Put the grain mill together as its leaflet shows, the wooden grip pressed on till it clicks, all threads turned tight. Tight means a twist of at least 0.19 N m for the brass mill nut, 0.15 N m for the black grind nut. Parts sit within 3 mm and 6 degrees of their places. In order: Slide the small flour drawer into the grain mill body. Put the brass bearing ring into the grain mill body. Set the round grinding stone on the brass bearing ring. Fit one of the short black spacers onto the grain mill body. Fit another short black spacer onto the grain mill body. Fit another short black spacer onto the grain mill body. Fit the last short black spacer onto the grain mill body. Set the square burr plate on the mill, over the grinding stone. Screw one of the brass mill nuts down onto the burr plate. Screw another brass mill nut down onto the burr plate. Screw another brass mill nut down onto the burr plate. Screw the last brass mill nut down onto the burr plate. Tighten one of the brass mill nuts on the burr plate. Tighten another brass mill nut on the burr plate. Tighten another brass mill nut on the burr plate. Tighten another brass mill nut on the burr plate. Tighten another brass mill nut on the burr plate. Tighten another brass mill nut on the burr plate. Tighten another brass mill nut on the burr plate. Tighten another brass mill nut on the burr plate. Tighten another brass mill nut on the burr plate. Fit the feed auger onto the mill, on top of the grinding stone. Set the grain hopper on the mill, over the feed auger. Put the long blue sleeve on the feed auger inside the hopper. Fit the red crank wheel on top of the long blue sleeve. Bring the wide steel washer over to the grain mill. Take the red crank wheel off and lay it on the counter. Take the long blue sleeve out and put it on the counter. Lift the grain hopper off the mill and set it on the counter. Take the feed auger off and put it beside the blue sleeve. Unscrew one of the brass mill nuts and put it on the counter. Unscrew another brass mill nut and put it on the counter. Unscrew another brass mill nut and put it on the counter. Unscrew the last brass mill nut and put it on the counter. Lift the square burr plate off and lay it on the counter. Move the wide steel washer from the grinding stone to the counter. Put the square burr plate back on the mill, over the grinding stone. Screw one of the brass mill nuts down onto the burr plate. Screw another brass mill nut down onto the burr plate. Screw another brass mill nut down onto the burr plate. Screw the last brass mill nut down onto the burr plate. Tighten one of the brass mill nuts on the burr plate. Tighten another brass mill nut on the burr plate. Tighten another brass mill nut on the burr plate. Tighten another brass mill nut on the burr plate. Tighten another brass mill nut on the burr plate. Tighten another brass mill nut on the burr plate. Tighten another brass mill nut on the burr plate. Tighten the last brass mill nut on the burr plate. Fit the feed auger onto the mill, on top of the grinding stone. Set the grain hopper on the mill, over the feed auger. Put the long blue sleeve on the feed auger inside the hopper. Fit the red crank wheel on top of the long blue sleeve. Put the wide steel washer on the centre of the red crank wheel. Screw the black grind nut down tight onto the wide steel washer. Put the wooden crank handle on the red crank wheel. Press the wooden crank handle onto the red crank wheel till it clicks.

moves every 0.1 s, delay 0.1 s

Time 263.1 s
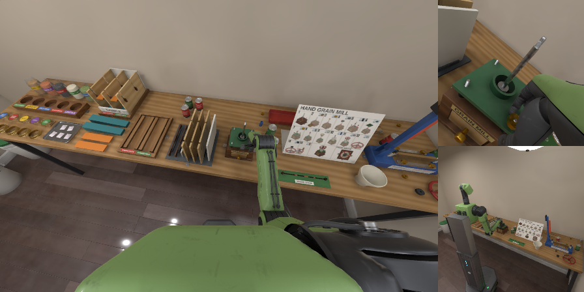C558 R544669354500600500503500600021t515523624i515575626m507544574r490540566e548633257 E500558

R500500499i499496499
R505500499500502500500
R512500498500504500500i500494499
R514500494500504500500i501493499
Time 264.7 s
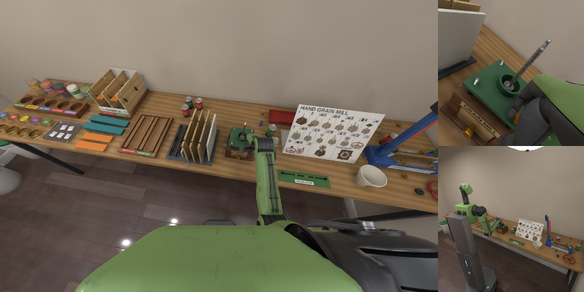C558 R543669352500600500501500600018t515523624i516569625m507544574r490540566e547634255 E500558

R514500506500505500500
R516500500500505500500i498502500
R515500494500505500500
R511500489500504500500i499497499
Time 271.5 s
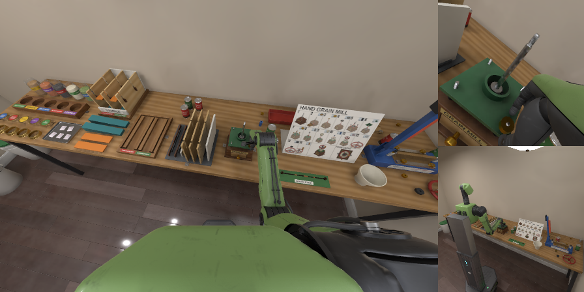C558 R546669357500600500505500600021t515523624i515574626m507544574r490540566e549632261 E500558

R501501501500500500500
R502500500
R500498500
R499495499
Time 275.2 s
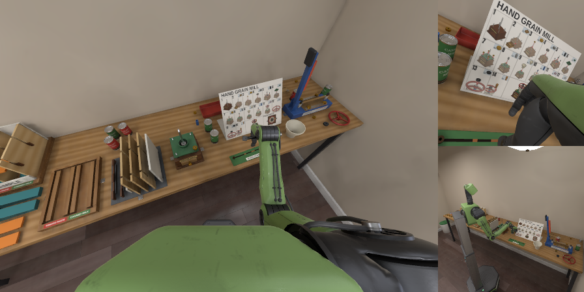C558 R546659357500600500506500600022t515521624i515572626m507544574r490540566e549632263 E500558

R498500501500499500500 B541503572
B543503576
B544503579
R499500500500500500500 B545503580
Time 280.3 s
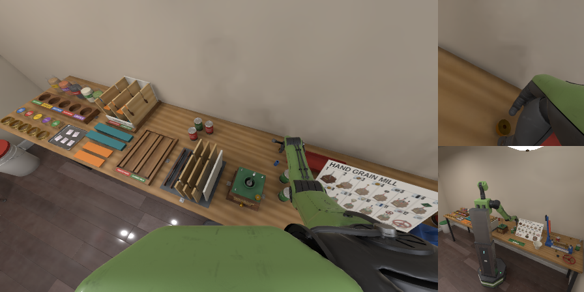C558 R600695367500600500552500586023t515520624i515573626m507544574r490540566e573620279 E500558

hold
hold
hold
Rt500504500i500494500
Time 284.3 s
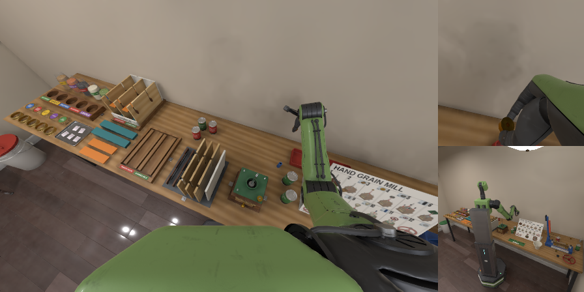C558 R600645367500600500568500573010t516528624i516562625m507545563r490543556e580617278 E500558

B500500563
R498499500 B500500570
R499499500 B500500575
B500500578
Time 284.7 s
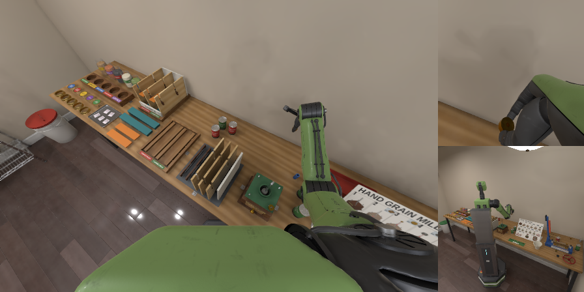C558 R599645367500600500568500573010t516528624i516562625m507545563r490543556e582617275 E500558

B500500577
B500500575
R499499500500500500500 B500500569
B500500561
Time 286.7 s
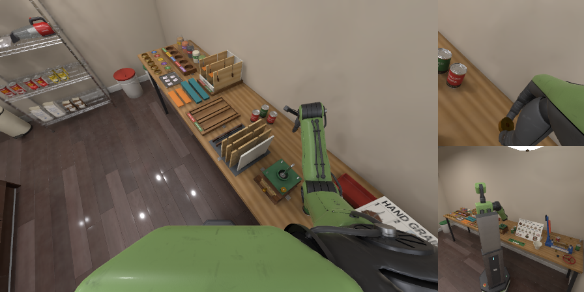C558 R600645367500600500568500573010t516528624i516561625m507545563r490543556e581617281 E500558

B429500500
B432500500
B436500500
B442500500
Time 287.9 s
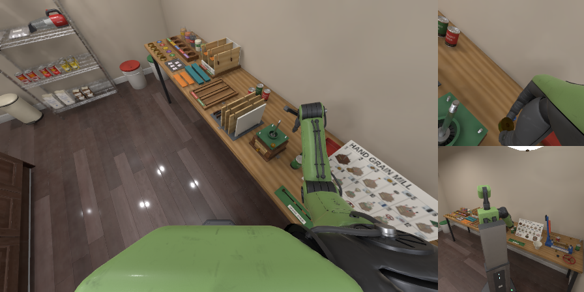C558 R600645367500600500568500573010t516528624i516561625m507545563r490543556e581617278 E500558

hold
hold
hold
hold
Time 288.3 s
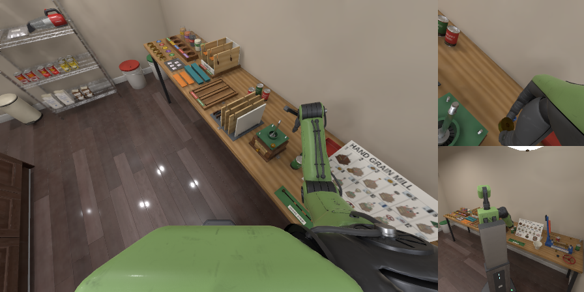C558 R600645367500600500568500573010t516528624i516561625m507545563r490543556e581617277 E500558

hold
hold
R499511505500497500500
R497521510500495500500
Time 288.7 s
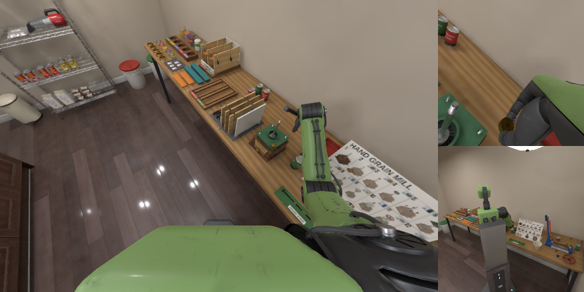C558 R600645367500600500568500574010t516528624i516561625m507545563r490543556e581617277 E500558

R496528512500494500500
R496529512500494500500
R497527507500495500500
R498521503501497500500
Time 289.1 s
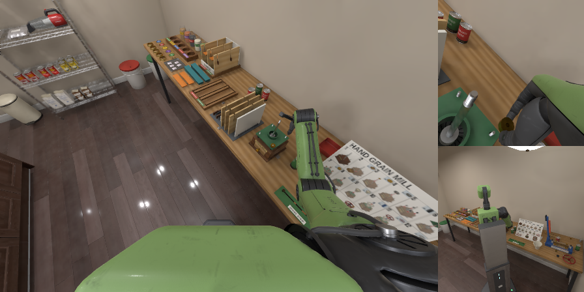C558 R599658372500600499560500580010t516528624i516561625m507545563r490543556e577618279 E500558

R499512500
hold
hold
R500504500500499500500
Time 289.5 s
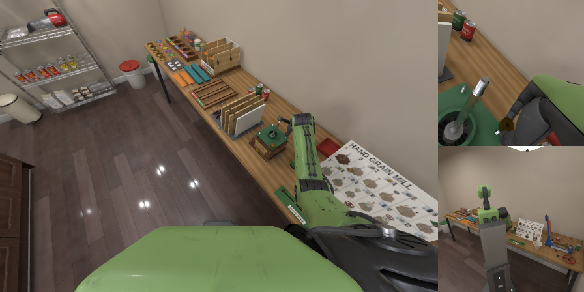C558 R598662372500600500560500580010t516528624i516561625m507545563r490543556e576619279 E500558

R501509500
R501511500
R500510500500499500500
R500509500
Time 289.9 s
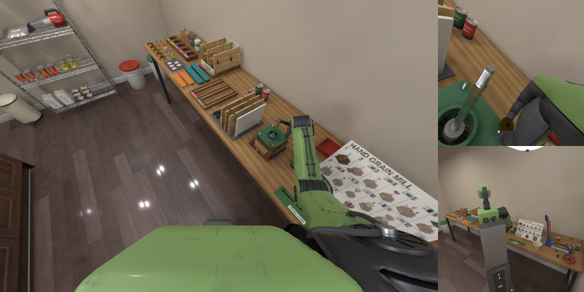C558 R599666372500600500559500581010t516528624i516561625m507545563r490543556e576619279 E500558

R500509500500499500500
hold
hold
hold
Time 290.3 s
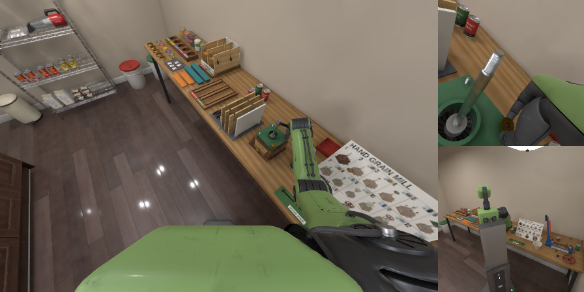C558 R599668372500600500558500582010t516528624i516561625m507545563r490543556e576619279 E500558

R499500500
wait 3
Rt500506499i500495499
Rt500499500i500499500
Rt500498500i500501500
Rt500497500i500502500
Rt500496500i500503500
Rt500495500i500508500m500500502r500499502
R500500500t500498500i500506500m500499506r500499505
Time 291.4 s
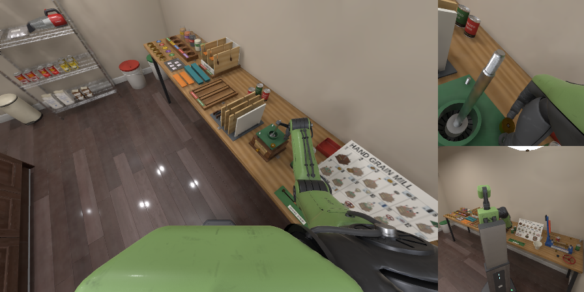C558 R599668372500600500558500582018t515523624i516566626m507545563r490542556e576619279 E500558

Rr500497506
Rm499500506r500498506
Rm499500506r500499505
R499501500
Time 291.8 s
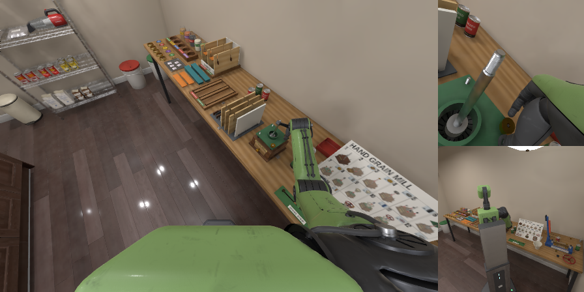C558 R599668373500600500558500582020t515523624i516570626m506544570r490540563e576619279 E500558

R498503499500499500500i499500499m500499503r500501502
R496503497
R494502492500499500500m500500501r500500501
R496500489500500500500
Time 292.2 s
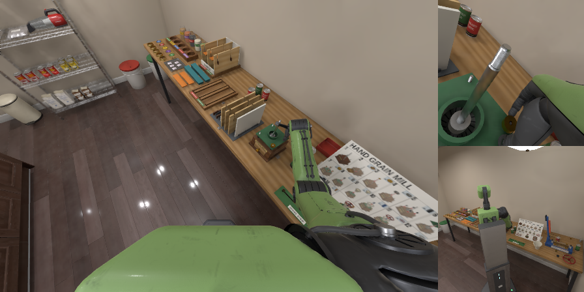C558 R598669372500600500557500582019t515523624i515570625m506543574r490540566e575619278 E500558

R502500488500502500500
R504501486499503500500i500497500
R500501484i501494500
R494500486i501493500
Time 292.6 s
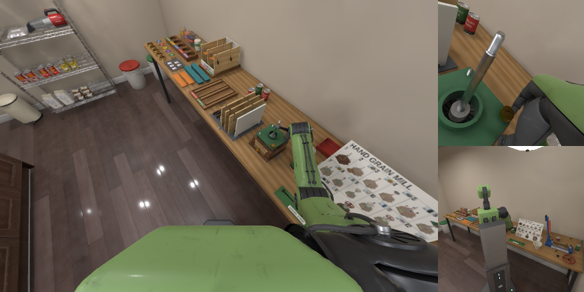C558 R598669366500600500559500581022t515523624i514576626m506544574r490540566e576621273 E500558

R489499490500499500500i501493499
R486500497500497500500i501493499
R484500503500495500500i501493499
R484500509500495500500
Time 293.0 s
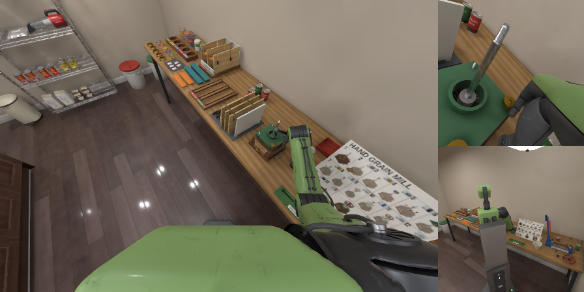C558 R595669363500600500557500582018t515523624i515568625m506544574r490540566e576624269 E500558

R488501514500495500500
R494501516i500504501
R501501515i500505501
R508500511500501500500i500505501
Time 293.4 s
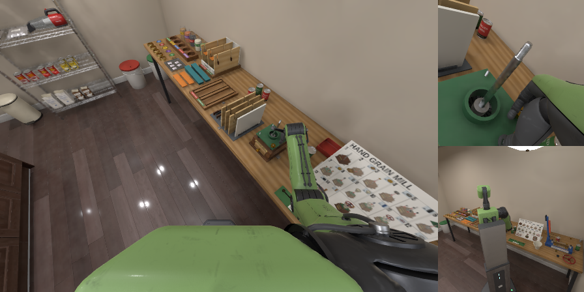C558 R591669368500600500553500585017t515523624i516566625m506544574r490540566e574623272 E500558

R512500506500502500500i499505501
R514500501500504500500
R516500495500505500500i498506500
R515500488500505500500i498503500
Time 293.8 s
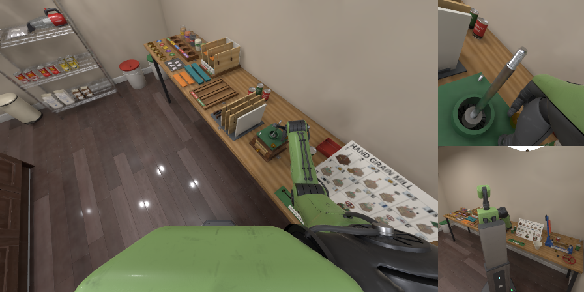C558 R595669371500600500556500583020t515523624i516572626m506544574r490540566e575621276 E500558

R510501483500504500500i498499499
R503500483i499495499
R494499486
R488499491500499500500i500494499
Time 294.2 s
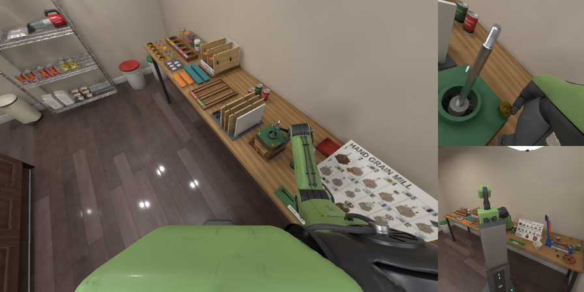C558 R597669365500600500559500581021t515523624i514574625m506544574r490540566e576622272 E500558

R486500497500497500500i500496500
R486500503500495500500i501495500
R484500510500494500500i501496500
R487501515500495500500
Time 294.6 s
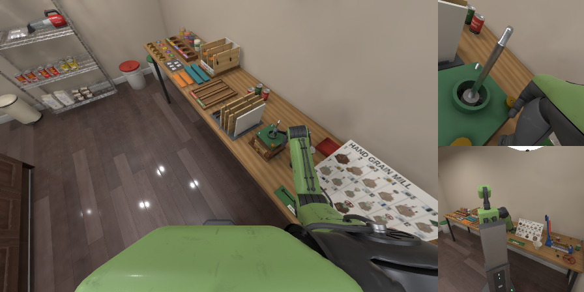C558 R593669364500600500556500583018t515523624i515567625m506544574r490540566e575624270 E500558

R493501518500497500500i500503501
R501502516i500506501
R508501512500501500500i500505501
R512500505500502500500
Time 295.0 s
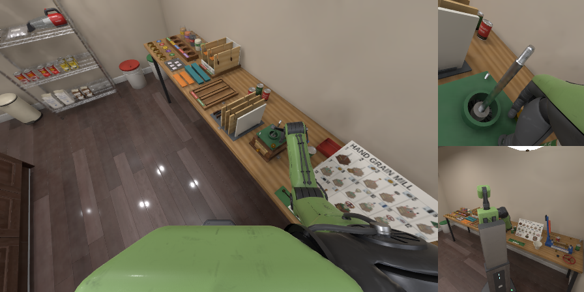C558 R592669369500600500553500585018t515523624i516568625m506544574r490540566e574623273 E500558

R514499500500504500500i499503500
R514499495500505500500
R514500489499505500500
R509501484499504500500
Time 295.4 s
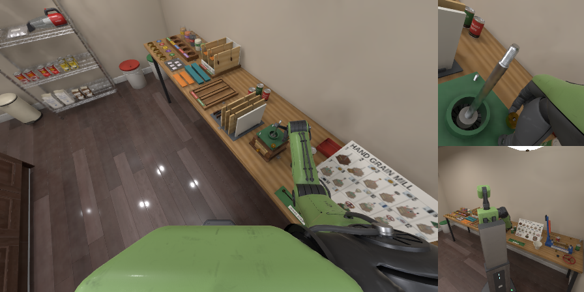C558 R597669370500600500557500582022t515523624i515575626m506544574r490540566e575621275 E500558

R503500483i499495499
R494499486i500494499
R488499490500498500500i500493499
R486500497500496500500i500495500
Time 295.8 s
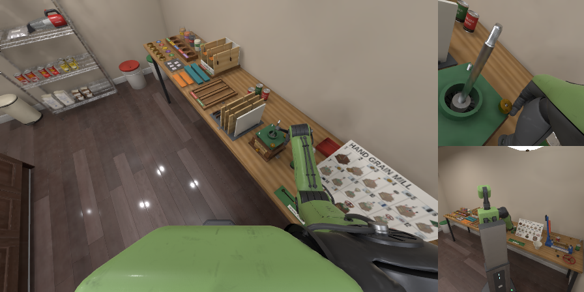C558 R596669364500600500559500581020t515523624i514572625m506544574r490540566e577623270 E500558

R486501503500495500500
R486500509500495500500i501497500
R488501514500495500500
R493501517i500503501
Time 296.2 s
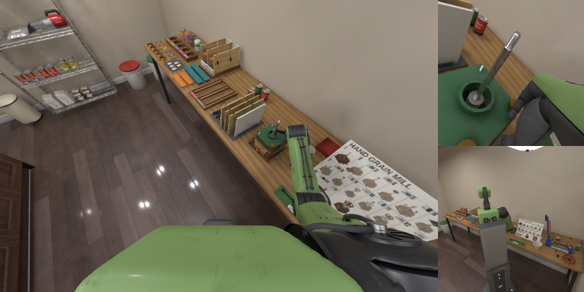C558 R592669365500600500554500584016t515523624i515565624m506544574r490540566e575624270 E500558

R501501515i499506501
R508500511500501500500i499505501
R512500506500503500500i499504500
R514500500500504500500i499504500
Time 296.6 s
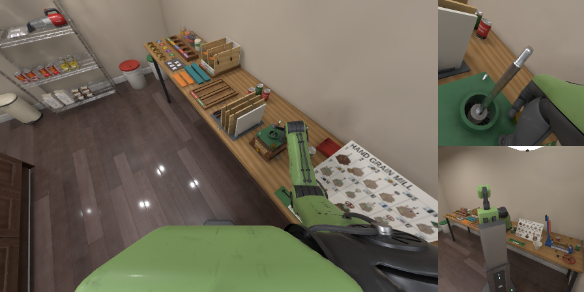C558 R592669370500600500553500585018t515523624i516568625m506544574r490540566e573622275 E500558

R515500495500505500500i499505500
R515500488500505500500
R510500483500504500500
R503500483i499495500
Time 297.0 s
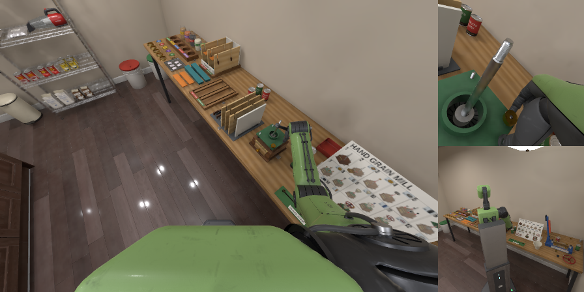C558 R597669368500600500558500581022t515523624i515577626m506544574r490540566e576621274 E500558

R494500486i500494500
R489500492500498500500i500494500
R486500497500497500500i500495500
R485500503500495500500
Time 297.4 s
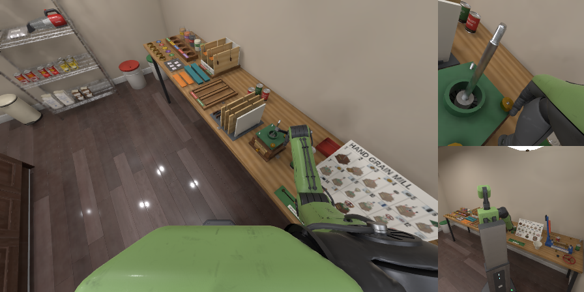C558 R596669363500600500558500581021t515523624i514573626m506544574r490540566e577623270 E500558

R484500509500494500500
R488500515500495500500
R493501517500497500500i500503500
R501501515i500505500
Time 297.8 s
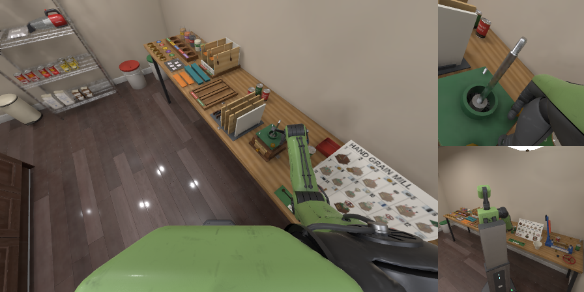C558 R591669367500600500553500585017t515523624i515567625m506544574r490540566e574623272 E500558

R508501511500501500500i500504500
R513499506500503500500i500504500
R514499500500504500500i500504500
R515500495500505500500i499504500
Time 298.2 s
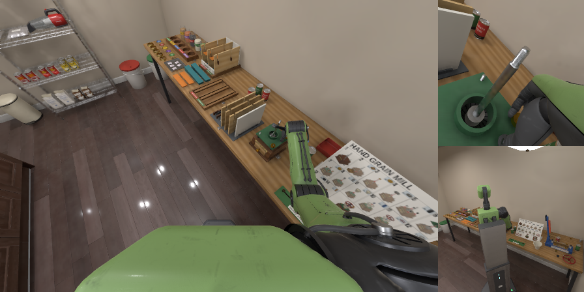C558 R594669371500600500554500584019t515523624i516570625m506544574r490540566e574621275 E500558

R514501489500505500500i498502500
R510501484499504500500i498498500
R503500482i499495500
R494499486500500500500i500495500
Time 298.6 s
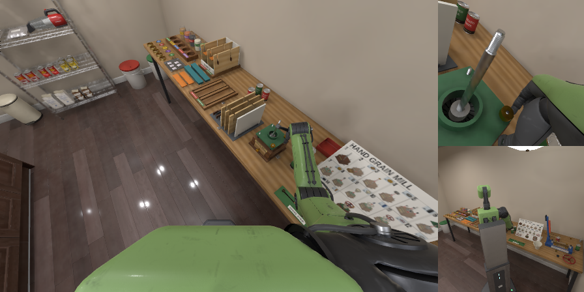C558 R598669366500600500559500580022t515523624i514576626m506544574r490540566e576622272 E500558

R488499491500498500500i500493499
R486500497500497500500
R485500503500495500500i501495499
R485500509500495500500i501496500
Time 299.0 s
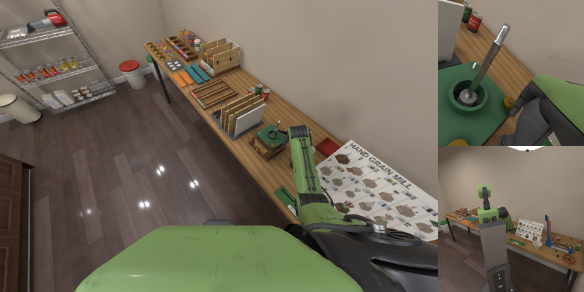C558 R594669363500600500557500582019t515523624i514570625m506544574r490540566e576624269 E500558

R487500515500495500500
R493501517i500503501
R501501515i500505501
R508500511500501500500
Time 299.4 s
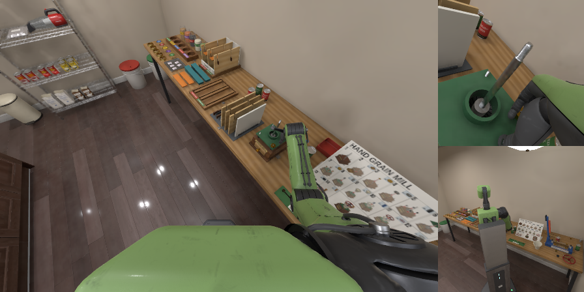C558 R591669368500600499553501585018t515523624i515568625m506544574r490540566e574623273 E500558

R512500506500502500500i500503500
R511500502500503500500
Ri498503500
R505500499i498502500
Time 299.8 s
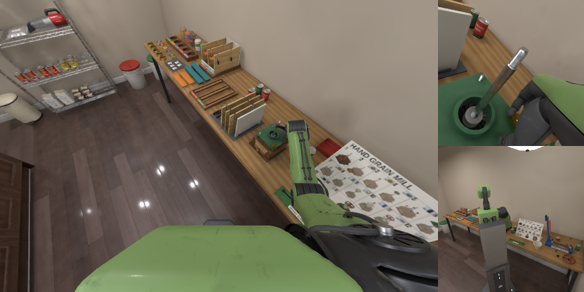C558 R594669371500600500555500584019t515523624i516571625m506544574r490540566e574621276 E500558

R504500497i498501500
hold
R501500498
Ri499497500
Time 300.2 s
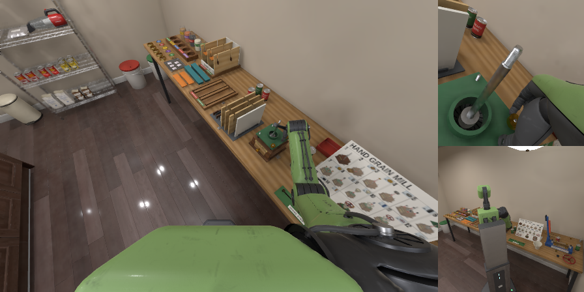C558 R595669371500600500555500583021t515523624i515574626m506544574r490540566e574621276 E500558

R501500498
R505501494500502500500i500496500
R510501490500504500500
R509501486500504500500i500494499
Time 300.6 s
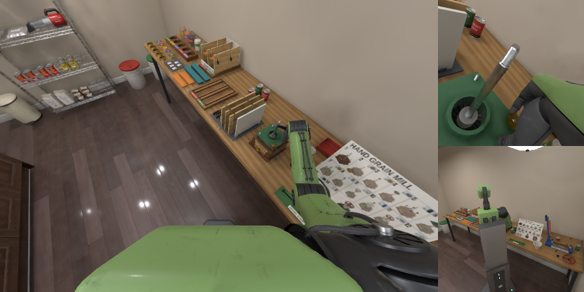C558 R597669369500600500557500582022t515523624i515575626m506544574r490540566e576621275 E500558

R504500484500503500500
R498500484i500492498
R492500487499500500500i501491498
R487499493500497500500
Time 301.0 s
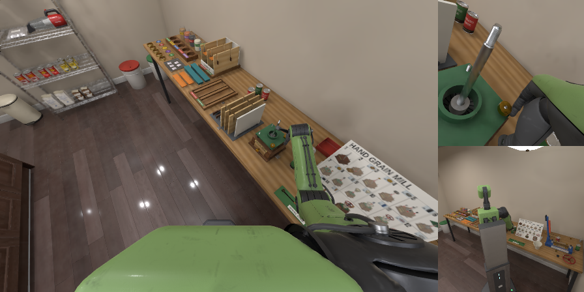C558 R597669365500600500559500581019t515523624i514571625m506544574r490540566e577622271 E500558

R485499500500496500500
R486501506500495500500i500499500
R488501511500495500500i500502501
R493501513i500503501
